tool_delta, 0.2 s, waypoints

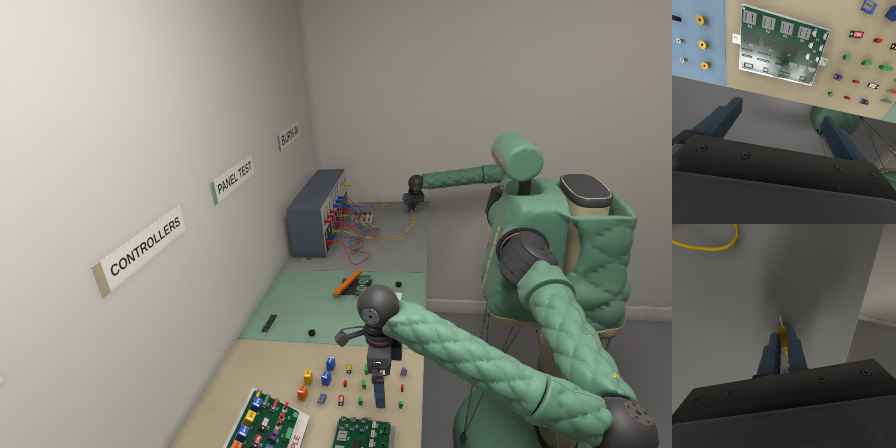R 339 956 2284, -9 91 41, 97 -1 22, 11. L 37 731 750, 0 100 0, 21 0 98, 110. Base. Camera 987, -4 40 91, 100 10 0

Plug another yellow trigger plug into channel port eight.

R515499463501500497489 L500500500500500500500 B500500500
